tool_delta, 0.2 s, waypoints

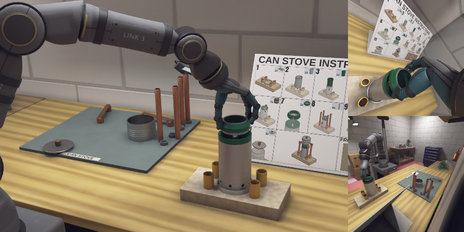R 115 378 923, 2 100 -1, 93 -1 36, 60, tips 13 2 104, 18 75 105, 3 75 105. Base. Camera 573, -2 36 93, 100 5 0

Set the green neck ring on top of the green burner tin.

R500500509500502500485t501517500i499490500m500494500 B500500500
